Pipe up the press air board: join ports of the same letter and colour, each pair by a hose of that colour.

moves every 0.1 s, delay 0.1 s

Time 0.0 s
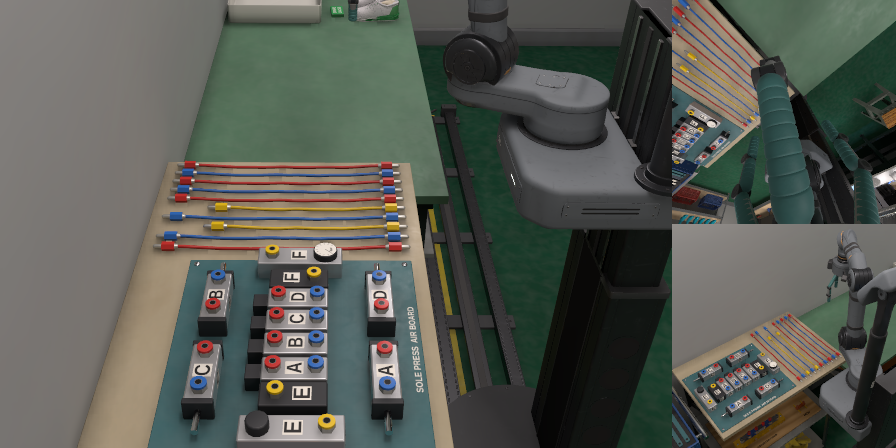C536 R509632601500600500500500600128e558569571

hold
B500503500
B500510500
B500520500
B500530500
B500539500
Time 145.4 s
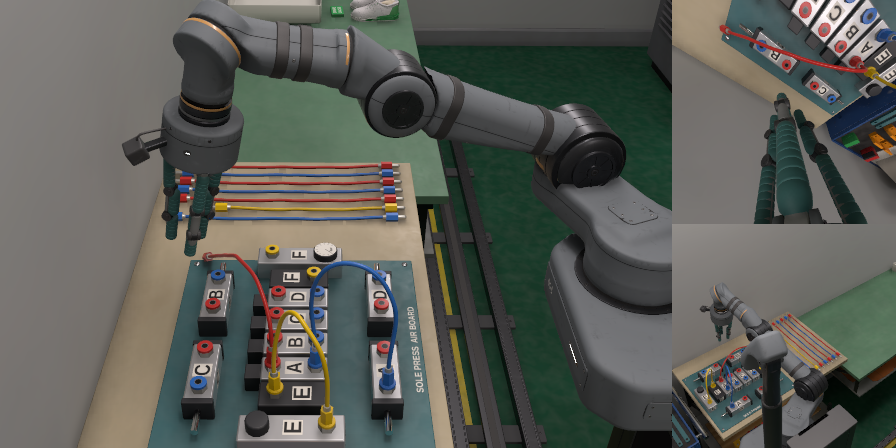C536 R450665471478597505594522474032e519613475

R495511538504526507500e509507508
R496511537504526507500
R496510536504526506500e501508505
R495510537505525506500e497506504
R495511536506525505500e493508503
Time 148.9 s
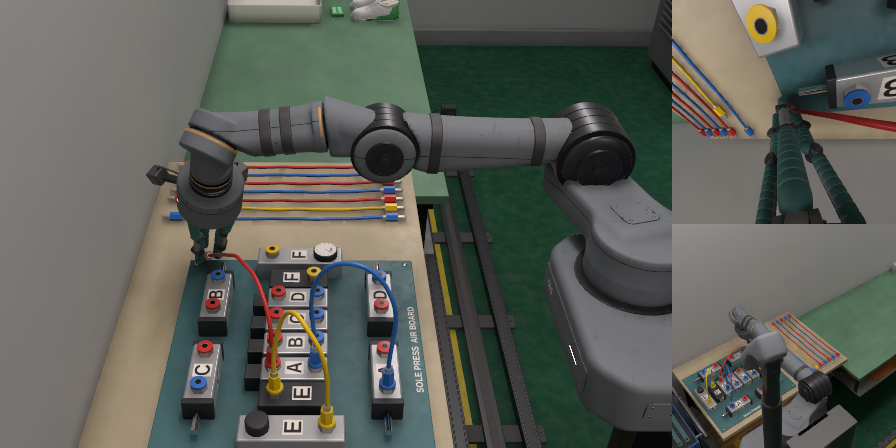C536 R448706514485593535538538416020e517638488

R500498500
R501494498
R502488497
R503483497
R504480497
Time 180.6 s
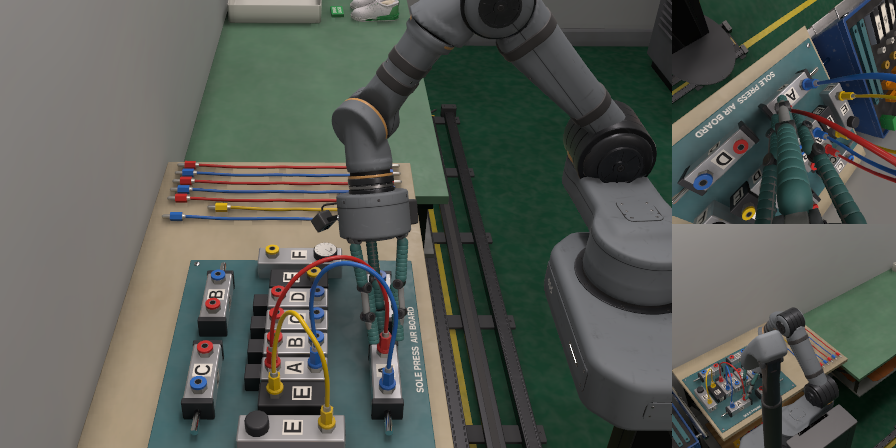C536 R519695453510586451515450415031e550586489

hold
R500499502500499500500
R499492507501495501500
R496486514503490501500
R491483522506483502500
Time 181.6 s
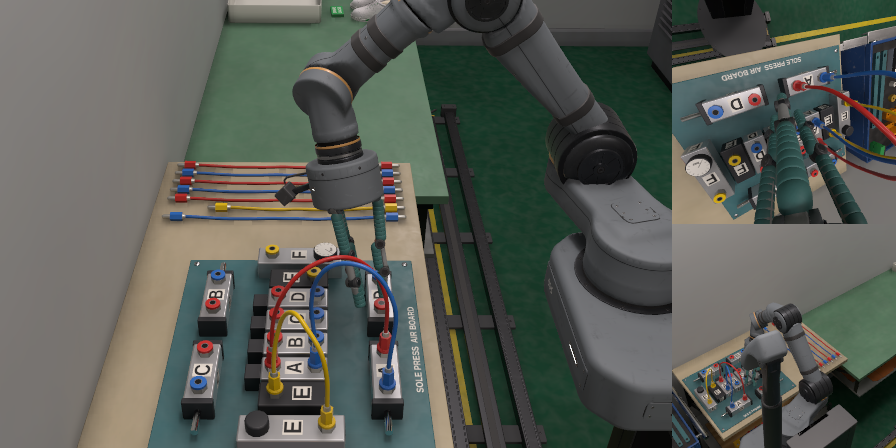C536 R512687467521593469552463423031e545584489

R491499504505475505500
R493497503505475506500
R493497503504475506500e501500490
R493498502503475506500
R494498502502475506500
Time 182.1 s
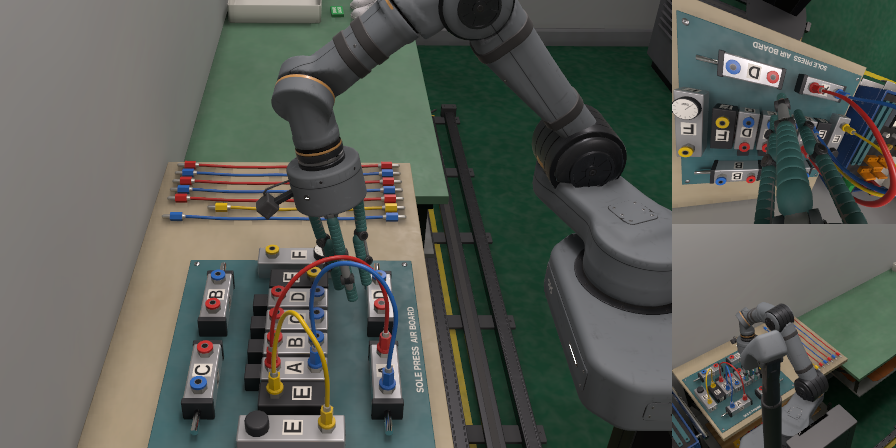C536 R507686469521597489586476454031e542584483

R495496502502475506500
R496490501501475507500
R498485500501477506500
R500485500501482505500
R500488499500487503500
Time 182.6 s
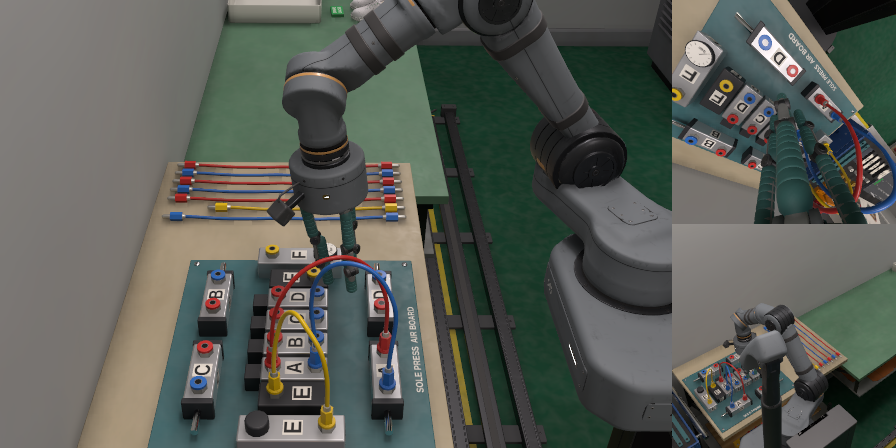C536 R505682470512599500599488498031e547580480

hold
R500499500500498500500
R500500500500500500500
hold
B500499500
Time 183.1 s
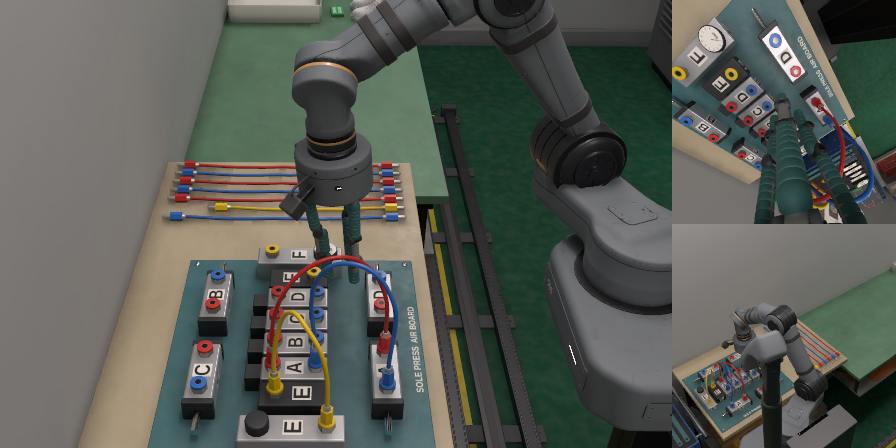C536 R505679470509600501599491510031e549579479

B500494500
B500485500
B500475500
B500465500
B500456499
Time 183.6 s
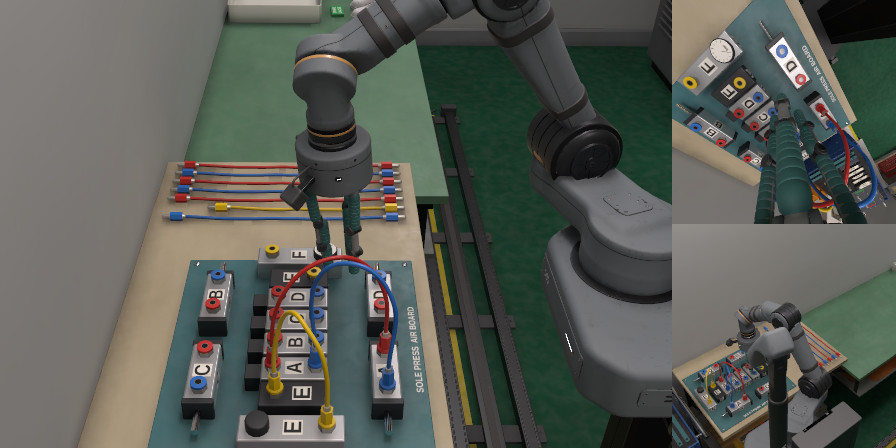C536 R505679477509600502599491510031e549579485

B500448499
B500442500
B501438500
B501435499
B500433499
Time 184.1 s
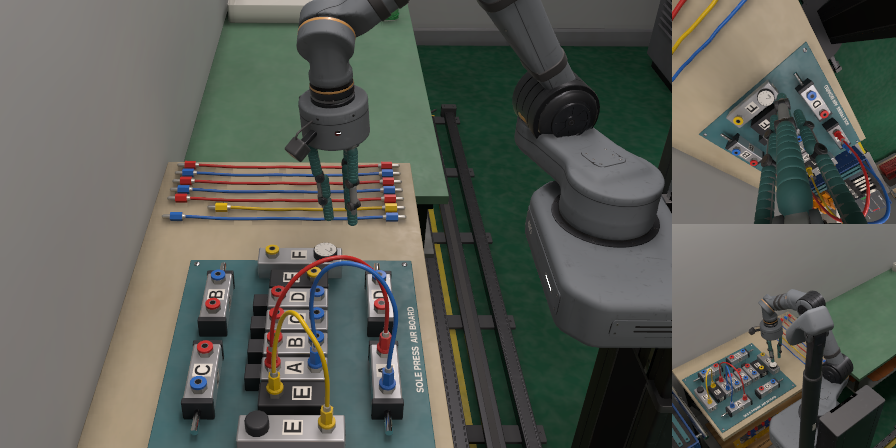C536 R505679508509600501599491509031e549579514

B500432500
B500433500
B501436500
B501441499
B500447499
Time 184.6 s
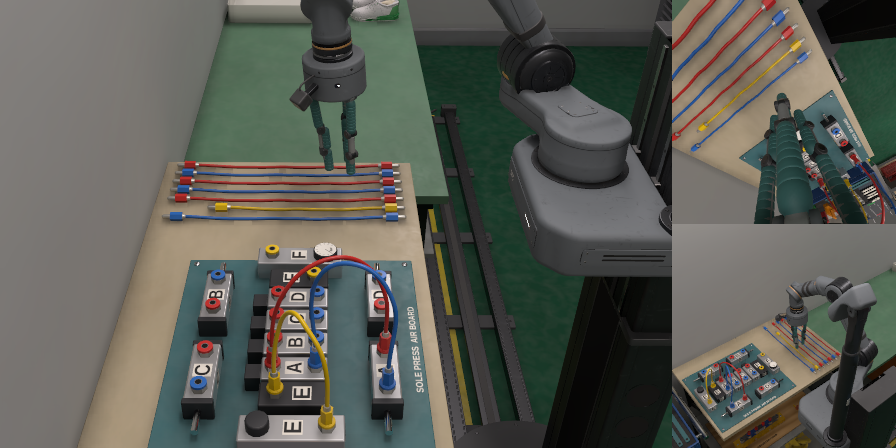C536 R505679545509600501599491509031e549579551

B500454500
B500461500
B501470500
B501480500
B500490500
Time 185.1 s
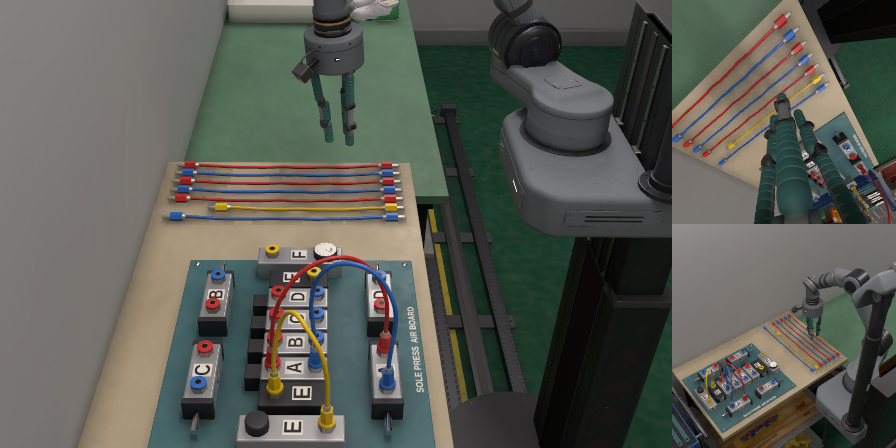C536 R504679567509600501599491509031e549579575

hold
hold
hold
hold
hold
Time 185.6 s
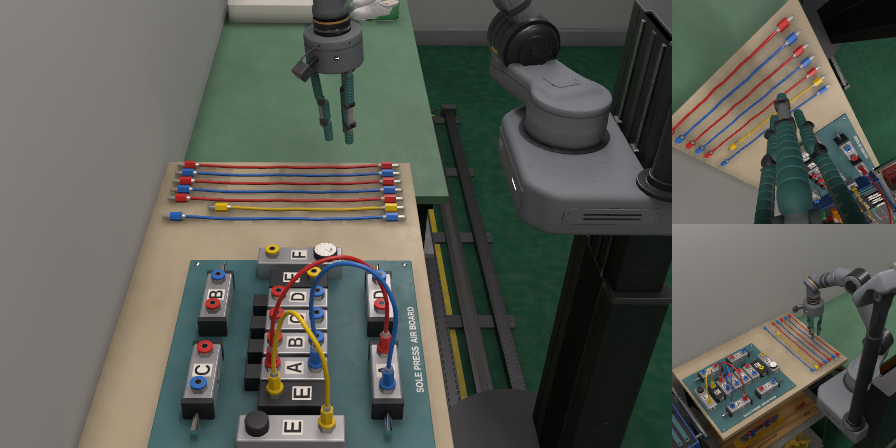C536 R504679568509600501599491509031e549579577

hold
hold
R500500500500499500500
R500501501500494502500
R501501502499488504500
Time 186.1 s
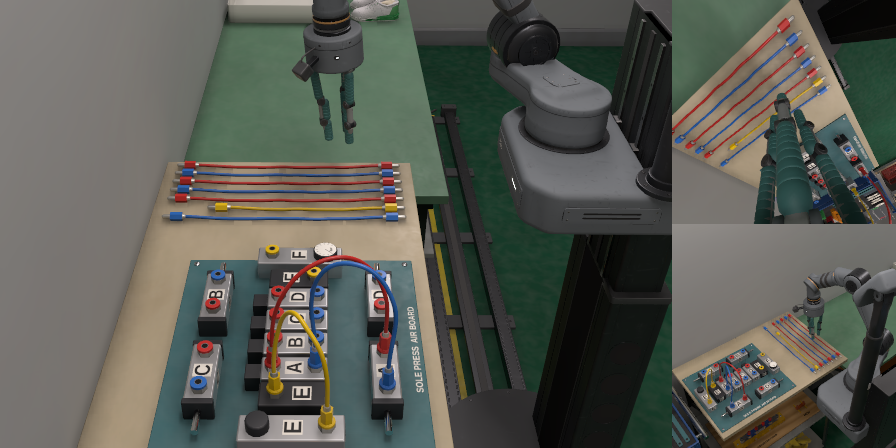C536 R504679568509600501599491511031e549579577

R503501502498481506500
R503502503497476507500
R503503503497474508500
R503503504496473508500
R503503504495473507500
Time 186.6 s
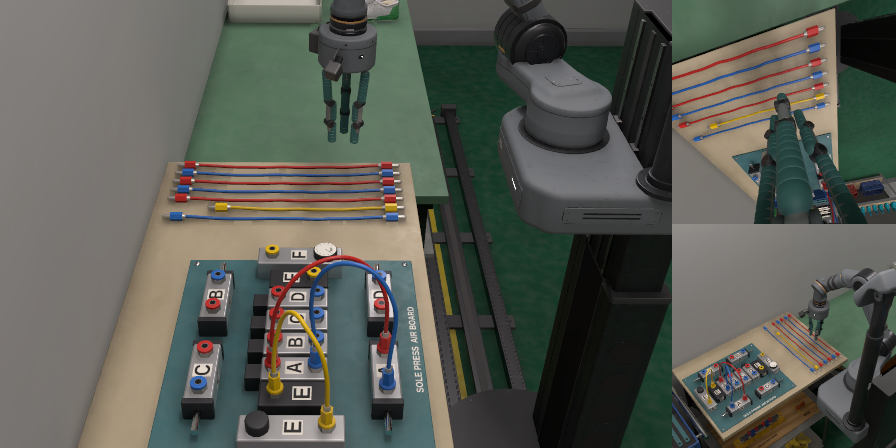C536 R506680569496600498587504549031e557576580

R503503505494473506500
R503503505493473506500
R502503505493473506497
R503503506493473505497
R503503506492472504497
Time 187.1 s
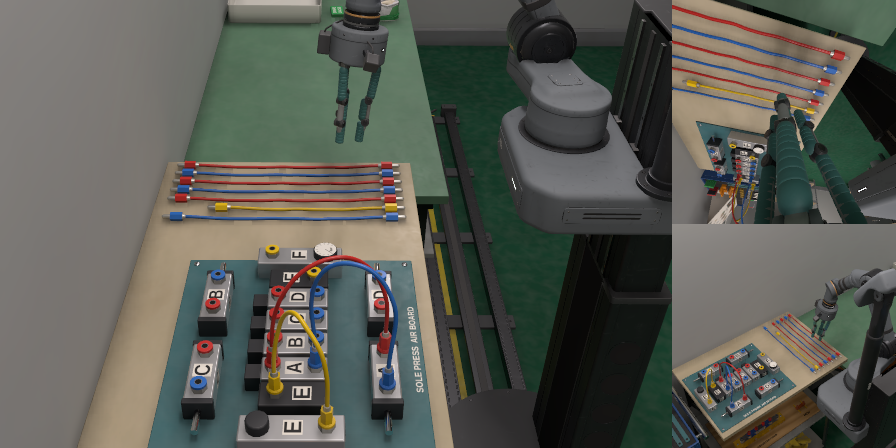C536 R507682572489598482551521584029e563575585

R502503506491472503500
R502504506491472502500
R503505507492472501500
R504505508491472501500
R505506509491473500500
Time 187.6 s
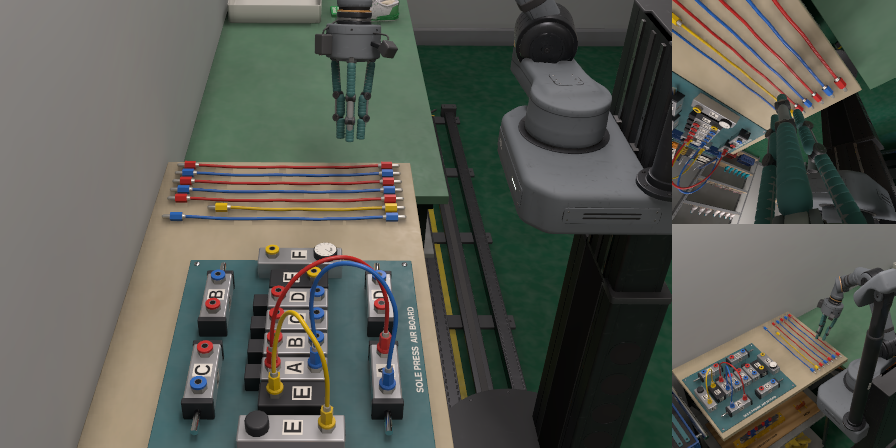C536 R509684576502592461498539592028e555582595

R506508511492473499500
R507509511492472498500
R507509511492472497500
R507509512492473496500
R508510512493473495500
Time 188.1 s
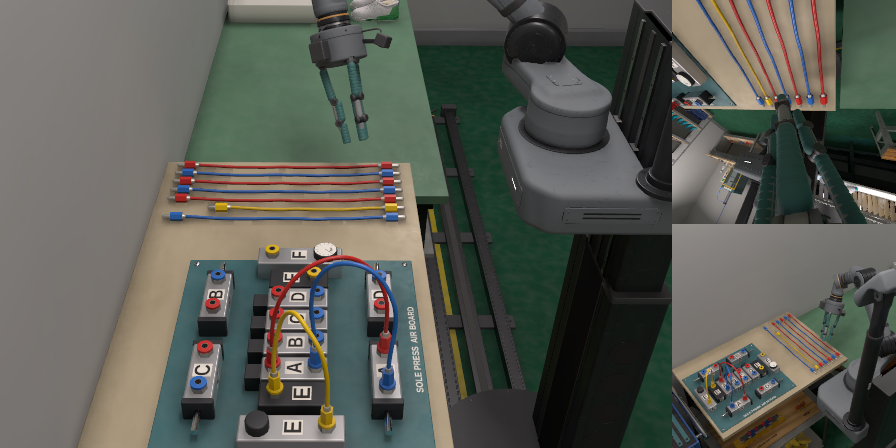C536 R513688581525585454460552575028e543590601

R508510512493473494500e467527502
R507510511494472494500e467528497
R507510511495472493500
R507510511496473492500
R507510511496473492500
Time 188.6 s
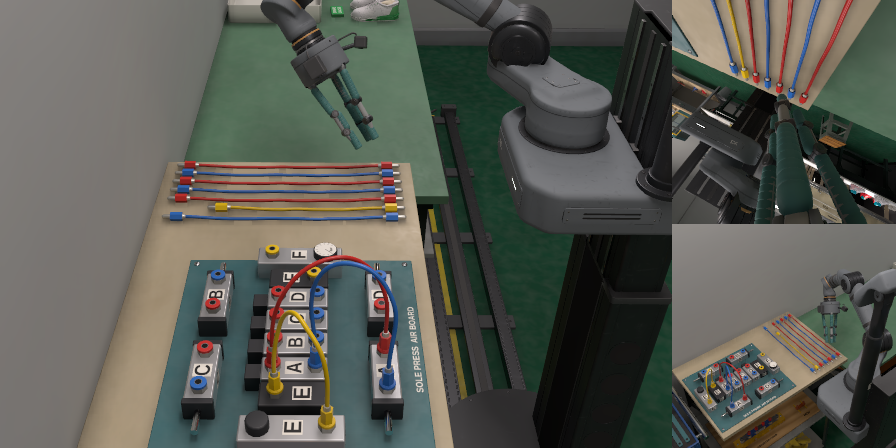C536 R517693588556575465437566540028e525604601

R507510510497472492500
R508510510498472492500
R507511509499473492500
R507513507500478493500
R506513503500484496500
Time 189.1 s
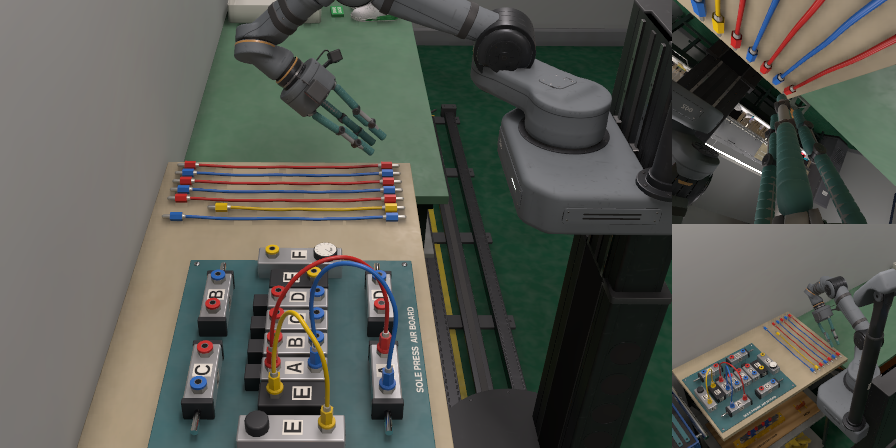C536 R521699594578563497438578502028e508616589

R504509502500492498500
hold
hold
hold
R504504498500499501500
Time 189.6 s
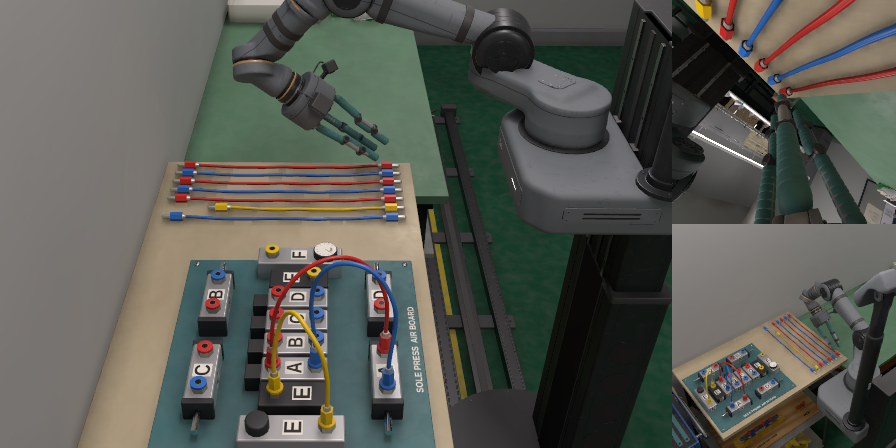C536 R522702594579561502439579497028e507617586

R508508497
R509510497
R508511498500500500500
R505511499
R503510500500500500472
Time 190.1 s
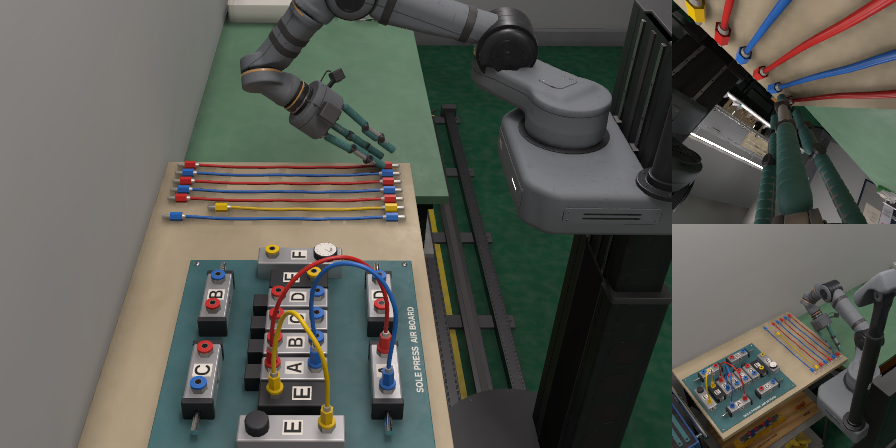C536 R526706593579561504439579497028e508618586

R501507501
hold
hold
R501503502
R502502502
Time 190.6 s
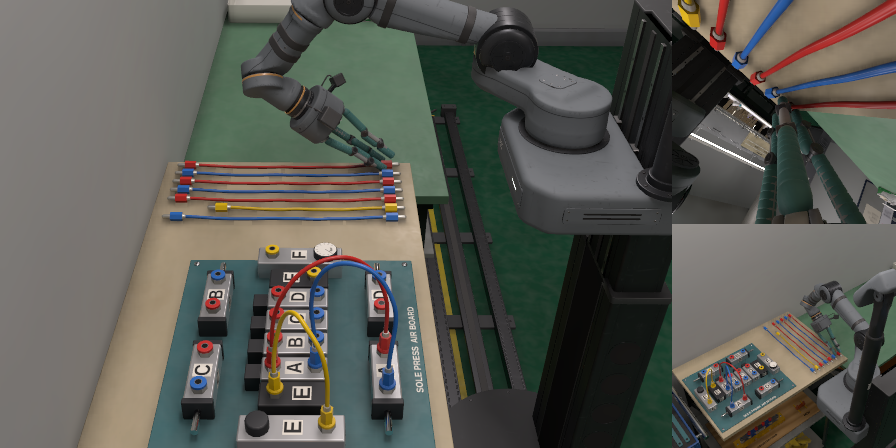C536 R526708593579561503439579497020e507620586

hold
R501500501
R500497501e504500501
R499491499
R498484497
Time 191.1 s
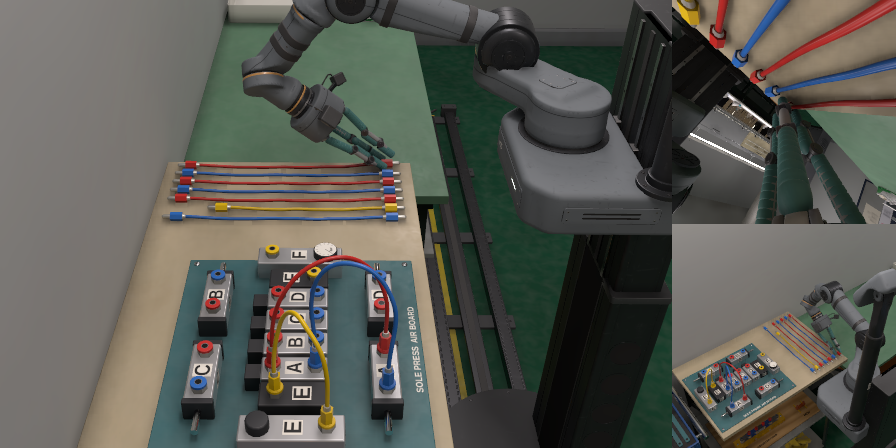C536 R526707593579562504439579497019e509619586

R498480495
R498479495
R500487498
R500495499
R500500500
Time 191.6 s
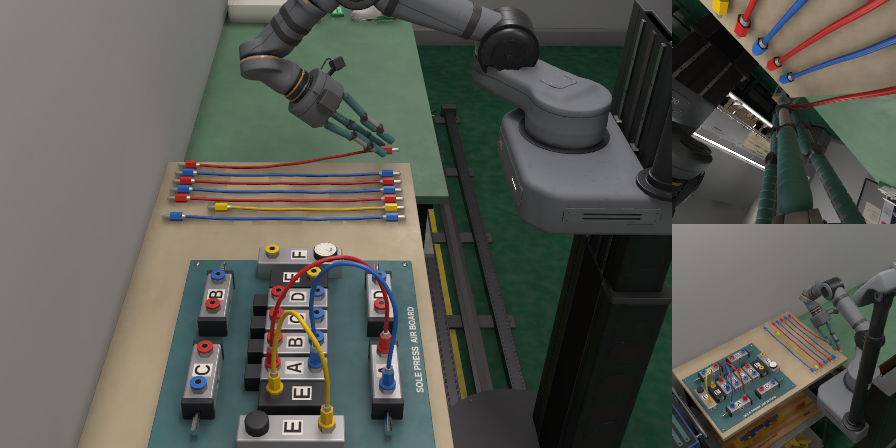C536 R526699591579562504438579497019e510613585

hold
R500500500
hold
hold
hold
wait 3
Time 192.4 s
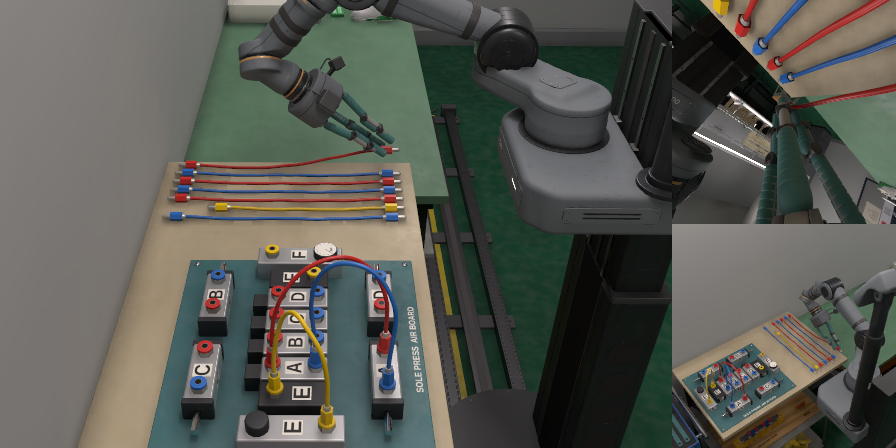C536 R525699591579561504439579497019e510613585

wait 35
R498494494499503505500
R495488486496507510500
R491484473493511513500
R486483461490515515500
R482483455490518517500
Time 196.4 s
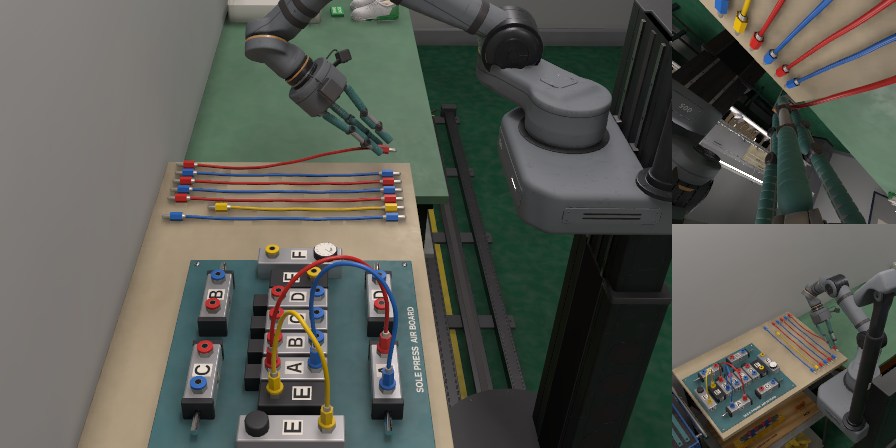C536 R523695585570571493429571499019e516605586

R482483454490519518500e537474505
R483483453491519518500e541475502
R483483453491520518500
R482483452492521519500
R482484452494521519500
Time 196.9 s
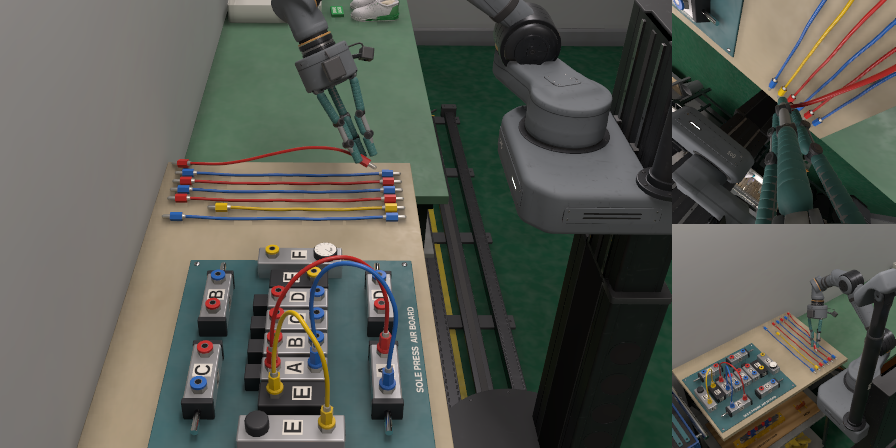C536 R512685557532586460411542520019e541588586

R483486451497518518500
R483489450500514517500
R482493448504510516500
R482495448507505516500
R483498447510499515500e506497467
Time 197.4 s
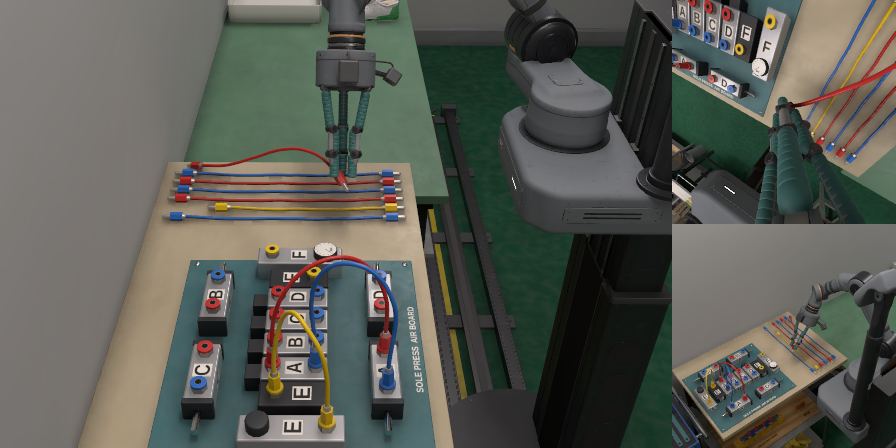C536 R504679533495590456411516542019e555580577

R484501447512495514500e497503463
R484503447513492514500
R484504447514489515500
R483505448513487517500
R483506448512487518500
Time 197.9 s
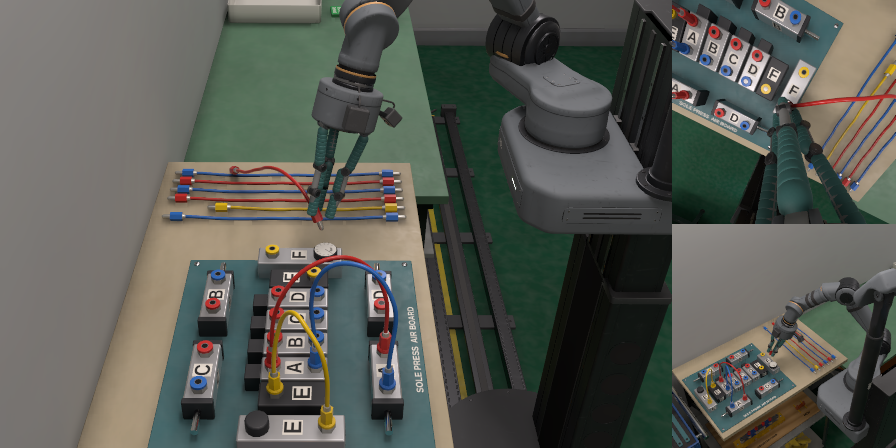C536 R495680506474593475407483532019e553582557

R484505449511486519500
R484505450510486519500e501526461
R484507451509485520500
R485510456509486519500
R490514470510490515500
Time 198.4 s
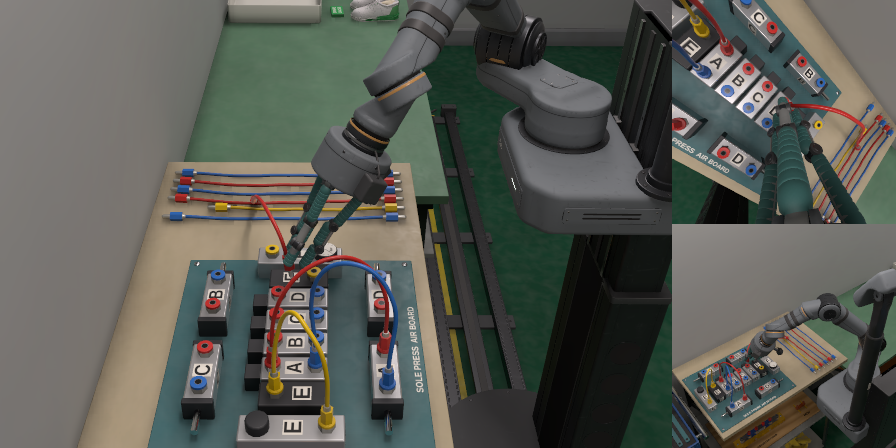C536 R486683479450585484414450502019e550593535

R494517485510494509500
R497511495507498505500
R499504500
hold
hold
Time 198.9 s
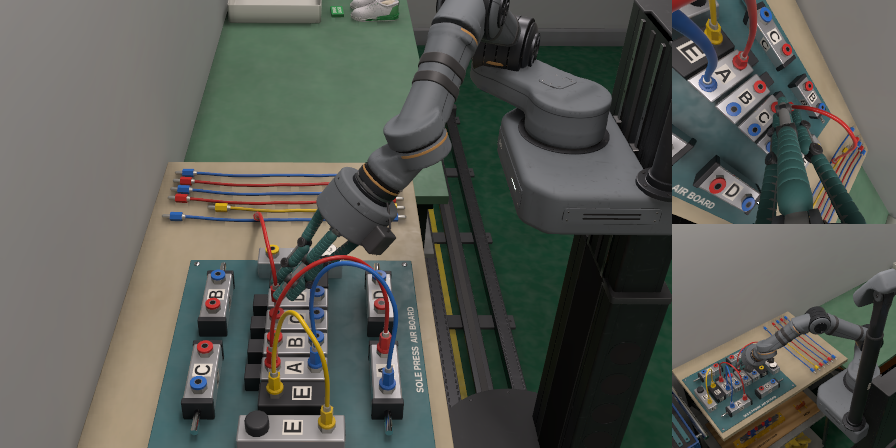C536 R483689470439578489423438486019e550602524

hold
hold
hold
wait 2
R500504500
R500508500501500501500
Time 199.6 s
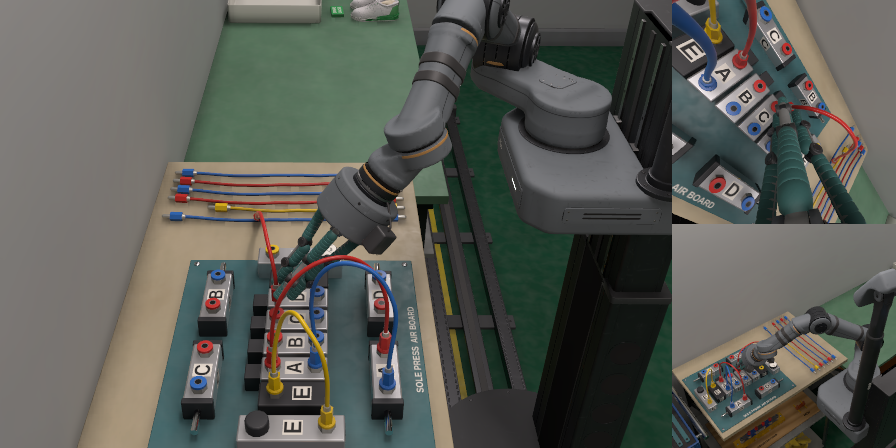C536 R483689470439578489423438486019e550602524

R500509500
R500508500
R500508501
R500510501500500499500
R501516502501500497500
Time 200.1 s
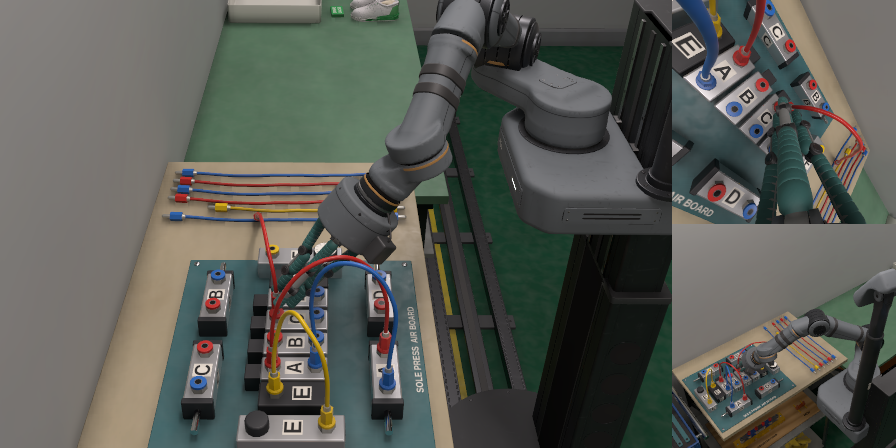C536 R483693470438578490424437486019e550605523

R501520503502500496500
R501520504503501496500
R501518504503501496500
R502519504
R502520505
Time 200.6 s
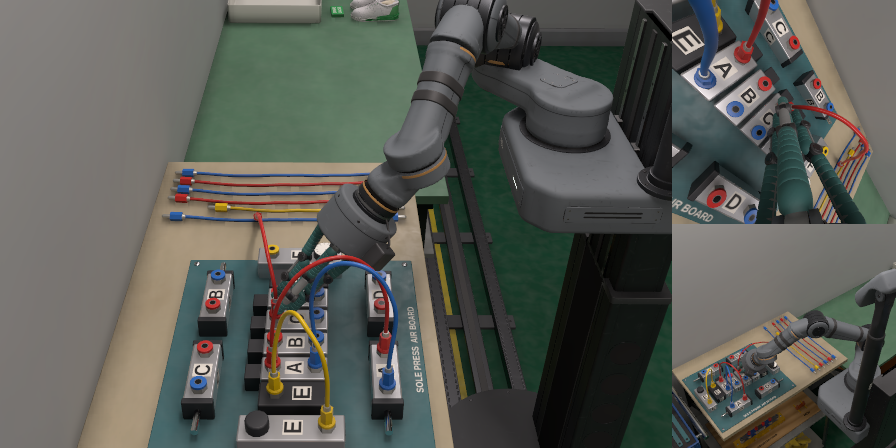C536 R482695470438578490423438486019e549607522

hold
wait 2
R502519504
R501512503501500497500
R501504501500500499500
R501499500500500499500
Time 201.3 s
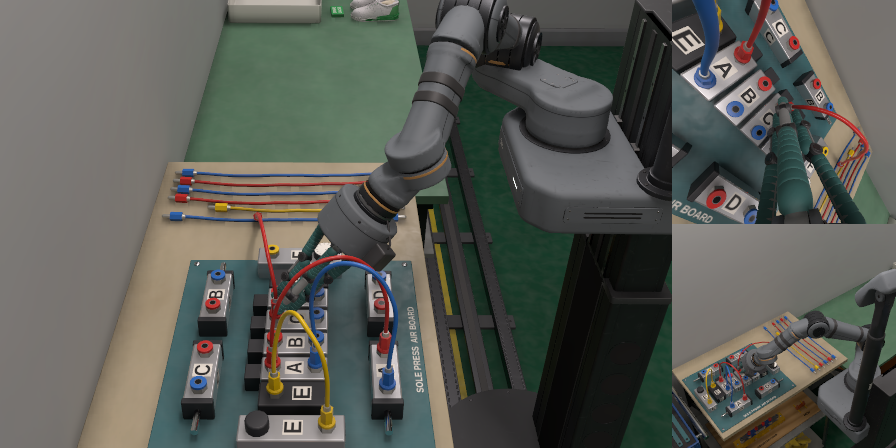C536 R482695470438577489424437486019e550607522

R501496499499500500500
R501495499
hold
hold
hold
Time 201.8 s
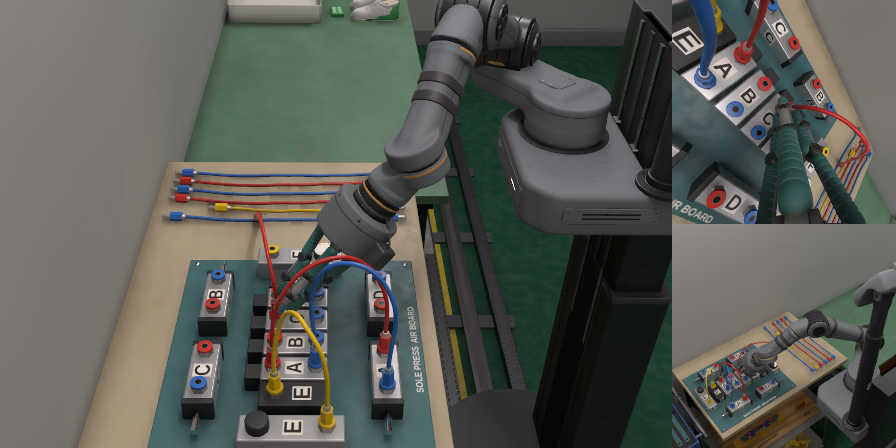C536 R482695470438578489423437486019e550606523

hold
hold
hold
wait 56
R501495499500499501513
hold
